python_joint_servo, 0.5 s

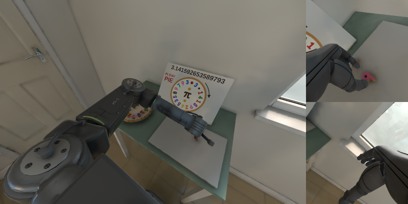R joints 140 67 -126 109 87 -66 41, 522 -319 328, 0 0 -100, 100 0 0, 81, tips 13 -10 103, 18 89 104, 3 90 105, -11 90 102, -24 88 86. L joints 79 25 -105 105 36 -66 86, 511 12 47, 0 0 -100, -98 19 0, 17, tips 13 -18 105, 13 -60 106, 5 -36 62, -8 -33 55, -18 -33 51. Torso joints 714. Base. Camera 122 45 588, 59 41 -69, 57 -82 0
right.servo_j([2.446, 1.167, -2.202, 1.905, 1.516, -1.146, 0.721])
right.gripper.move(0.081)
right.move_thumb(0.013, -0.010, 0.103)
right.move_index(0.018, 0.089, 0.104)
right.move_middle(0.003, 0.090, 0.105)
right.move_ring(-0.011, 0.090, 0.102)
right.move_little(-0.024, 0.088, 0.086)
left.servo_j([1.385, 0.440, -1.834, 1.828, 0.636, -1.158, 1.501])
left.gripper.move(0.017)
left.move_thumb(0.013, -0.018, 0.105)
left.move_index(0.013, -0.060, 0.106)
left.move_middle(0.005, -0.036, 0.062)
left.move_ring(-0.008, -0.033, 0.055)
left.move_little(-0.018, -0.033, 0.051)
torso.move(0.714)
base.move(0.000, 0.000, 0.000)

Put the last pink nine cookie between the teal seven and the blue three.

left.servo_j([1.339, 0.430, -1.850, 1.795, 0.580, -1.138, 1.514])
left.move_middle(0.005, -0.037, 0.062)
left.move_little(-0.017, -0.033, 0.050)
